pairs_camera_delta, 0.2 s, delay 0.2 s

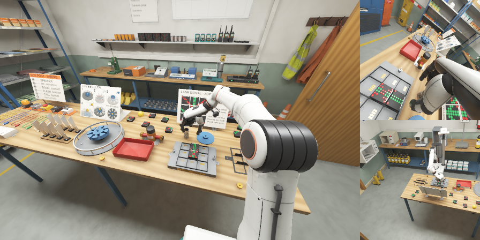R 68 72 769, -2 82 57, -97 -15 18, 47, tips 21 19 177, 21 113 178, 9 61 105, -14 57 94, -30 55 84. Base. Camera 655, 0 -81 -59

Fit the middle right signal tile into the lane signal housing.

position x=-66 y=-52 z=+83 rotation rx=+12.9 ry=+3.1 rz=-1.7 grip=+1 thumb thumb_x=+0 thumb_y=+0 thumb_z=+0 index index_x=+0 index_y=+0 index_z=+0 middle middle_x=+0 middle_y=+0 middle_z=-1 ring ring_x=+0 ring_y=+0 ring_z=-1 little little_x=+0 little_y=+0 little_z=+0 | base forward=+0 left=+0 turn_left=+0.0
